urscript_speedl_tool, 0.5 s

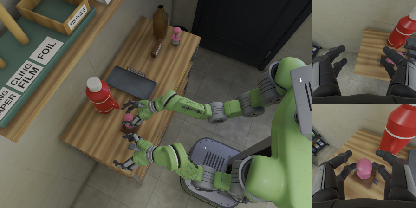R -138 973 371, -82 56 -8, -9 0 100, 56, tips 18 -36 147, 18 36 146, -18 28 148, -18 -27 148. L -125 865 182, -75 63 21, 27 0 96, 90, tips 18 53 146, 18 -53 146, -18 -52 146, -18 52 146. Base. Camera 1954, 1 91 41, 100 -1 0

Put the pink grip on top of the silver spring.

speedl(in_tool([-0.002, 0.000, 0.002, 0.00, 0.00, 0.00]), a=5) # right
rq_move(143) # right
set_thumb([0.000, 0.000, 0.000]) # right
set_index([0.000, 0.000, 0.000]) # right
set_middle([0.000, 0.022, 0.002]) # right
set_ring([0.000, -0.021, 0.002]) # right
speedl(in_tool([0.000, 0.000, 0.000, 0.00, 0.00, 0.00]), a=5) # left
rq_move(73) # left
set_thumb([0.000, 0.000, 0.000]) # left
set_index([0.000, 0.000, 0.000]) # left
set_middle([0.000, 0.000, 0.000]) # left
set_ring([0.000, 0.000, 0.000]) # left
set_base([0.000, 0.000, 0.000])
